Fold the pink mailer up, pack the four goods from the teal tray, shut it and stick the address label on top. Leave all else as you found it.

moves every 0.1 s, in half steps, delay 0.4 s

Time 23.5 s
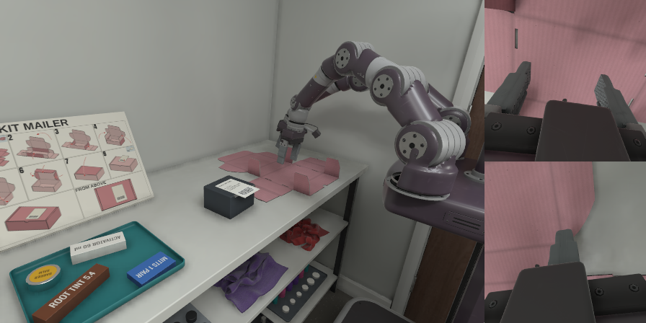C520 R551593559470594518566506575000e617510510 L554593507486599501567509574086e585495455

L501520498
R504498497 L499516497500500500500
R509498491 L500518496
R515496487
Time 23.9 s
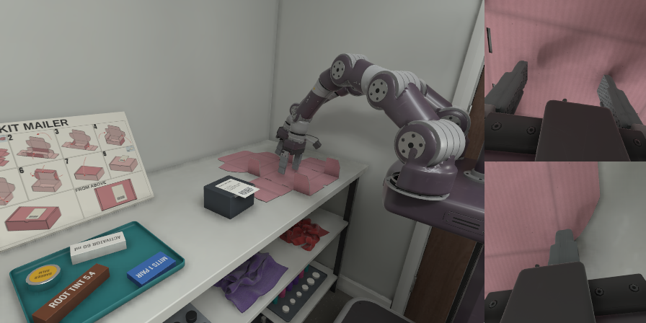C520 R551599558470594518566506575000e616512510 L556604509486599501567509573094e585502459

R519490485
R519486485
R518482486497500496500
R516478485
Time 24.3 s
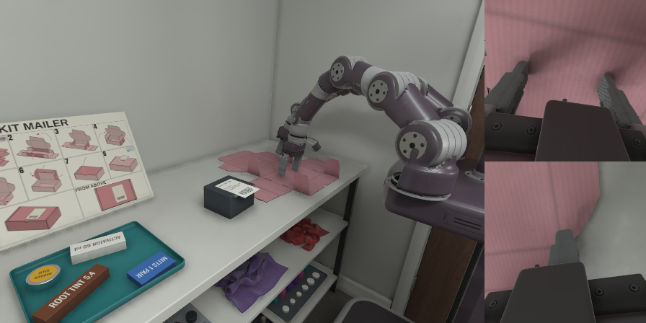C520 R552598558470593519566506575000e616511509 L556605510488599503568506573093e584503459

R517474484
R522474482
R527476475495500496500
R534480470
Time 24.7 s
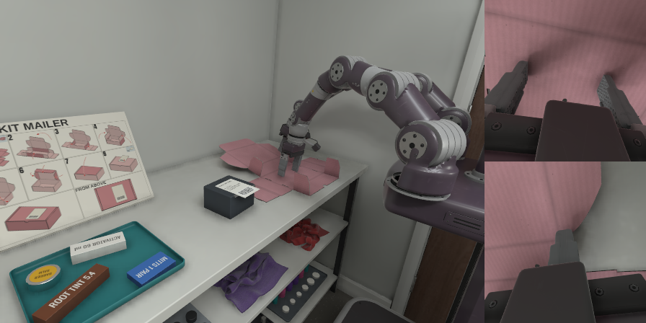C520 R554595555470594519566506575000e618506508 L556605510488599503568506573093e584503459

R542488463
R548494456496500494500
R549502455495500493500
R545510457
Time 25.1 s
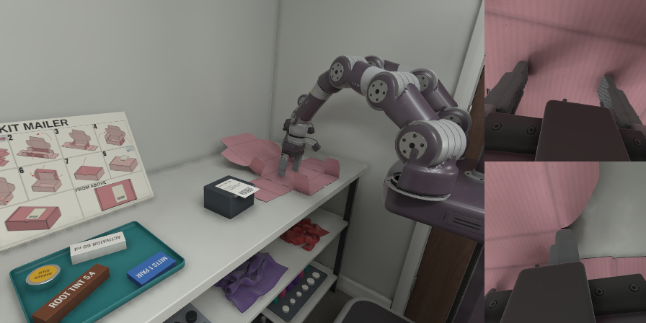C520 R558588552470594519566506575000e622499505 L556605510488599503568505573093e584503459

R541518462495498496500
R533520469495498496500
R509506491497500496500
R484490515
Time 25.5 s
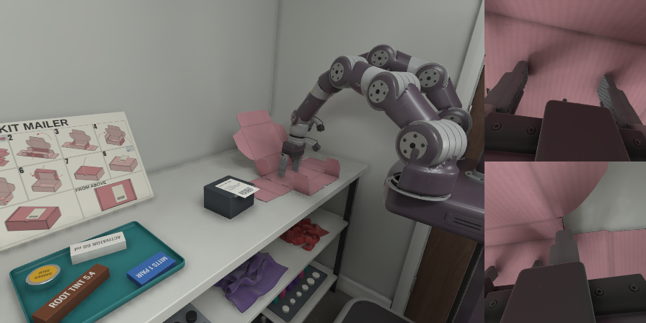C520 R567585544471594518567506574000e627490501 L556605509488599503568506573093e583503459

R471484528500500500500
R470482530502500501500
R488470516
R513458495
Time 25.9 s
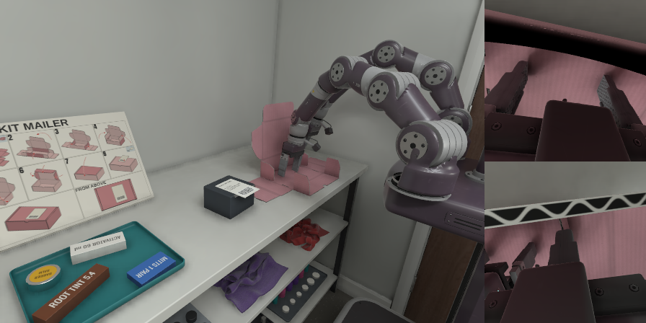C520 R572587539473595516566507575000e629488498 L556605510488599503568506573093e583503459

R538472467496500494500
R554494448493500488500
R563504435492500485500
R571508427491502482500
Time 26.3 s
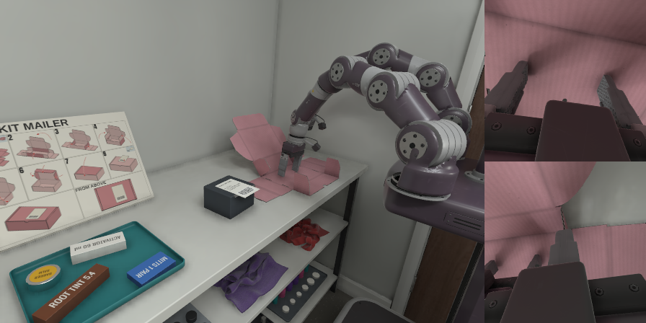C520 R567583544473595516566506574000e628489500 L556605510489599503568505573093e583503459

R573508427489502481500
R575508423489500481500
R574508425489500481500
R575510427488500483500
